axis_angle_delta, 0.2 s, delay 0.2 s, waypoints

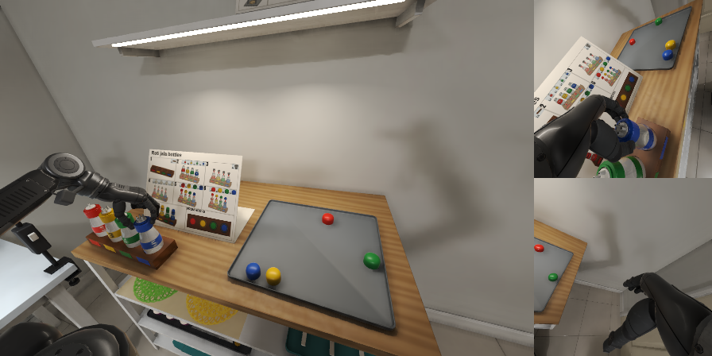R 448 -155 408, 0 0 -100, 100 0 0, 96, tips 15 -12 123, 21 106 124, 4 106 125, -13 107 122, -28 104 102. L 208 650 143, -1 0 -100, -94 34 1, 37, tips 15 -20 124, 24 -71 125, 6 -72 125, -10 -43 56, -22 -42 51. Base. Camera 122 62 511, 65 58 -49, 63 -77 -7

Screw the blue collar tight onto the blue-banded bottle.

right position: -0.2 -0.3 0.0; rotation: 0.57 0.81 0.13 0.2; thumb: 0.0 0.0 0.0
left position: -0.1 -0.2 0.2; rotation: 0.01 -0.01 1.00 27.0; gripper: 2.2; thumb: 0.3 -3.3 -1.0; index: -0.2 1.7 -0.5; middle: 0.0 1.5 -0.5; ring: 0.0 0.0 0.0; little: 0.0 0.0 0.0
base: 0.0 0.0 0.0
